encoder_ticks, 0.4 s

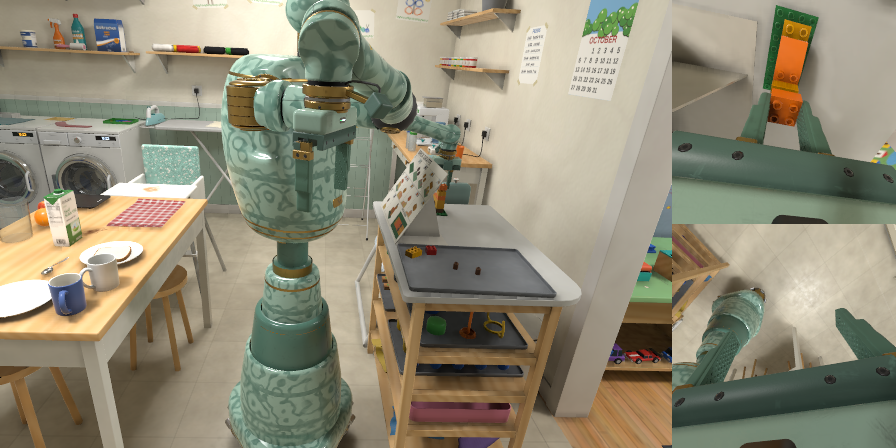R joints 94 -9 67 106 24 145 23, 336 -484 422, 0 0 -100, 0 -100 0, 110. L joints 24 73 -30 49 108 -88 -74, 311 715 126, -1 1 -100, 92 40 0, 30. Torso joints 463. Base. Camera 595 -1018 610, -38 85 -37, 91 42 5
3114,1941,2815,3259,2321,3702,2312,110,2316,2882,1712,2601,3278,1045,1211,30,463,0,0,2048

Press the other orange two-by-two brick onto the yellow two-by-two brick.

3113,1941,2815,3259,2322,3702,2312,110,2310,2888,1713,2608,3284,1045,1214,0,463,0,0,2048
